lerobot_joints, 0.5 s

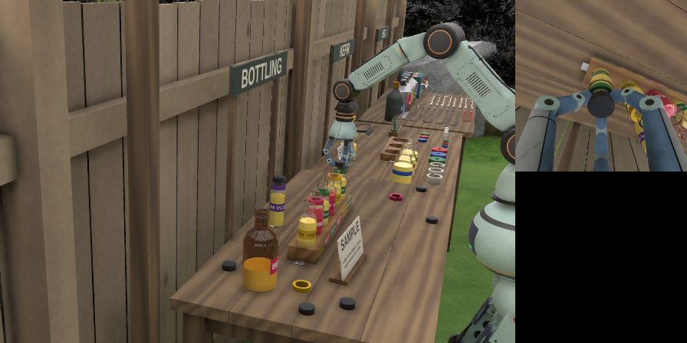R joints 12 34 89 2 52 -96, 535 -112 166, 0 1 -100, 13 99 1, 31, tips 0 -24 144, 21 11 145, -20 12 144. Torso joints 307. Base. Camera 153 1870 743, 31 -90 -30, -94 -34 4
{"j1.pos": 11.9, "j2.pos": 34.1, "j3.pos": 88.8, "j4.pos": 1.8, "j5.pos": 51.9, "j6.pos": -95.5, "grip.pos": 22, "thumb_x.pos": 0.0, "thumb_y.pos": -23.7, "thumb_z.pos": 144.5, "index_x.pos": 21.5, "index_y.pos": 10.8, "index_z.pos": 144.6, "middle_x.pos": -19.9, "middle_y.pos": 12.1, "middle_z.pos": 144.1, "t1.pos": 307.3, "forward.pos": 0.0, "left.pos": 0.0, "turn_left.pos": 0.0}

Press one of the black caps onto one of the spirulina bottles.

{"j1.pos": 11.9, "j2.pos": 34.2, "j3.pos": 88.8, "j4.pos": 1.9, "j5.pos": 52.2, "j6.pos": -95.6, "grip.pos": 12, "thumb_x.pos": 0.0, "thumb_y.pos": -9.7, "thumb_z.pos": 138.0, "index_x.pos": 2.5, "index_y.pos": 0.3, "index_z.pos": 134.6, "middle_x.pos": -1.4, "middle_y.pos": 1.1, "middle_z.pos": 134.0, "t1.pos": 306.4, "forward.pos": 0.0, "left.pos": 0.2, "turn_left.pos": 0.0}
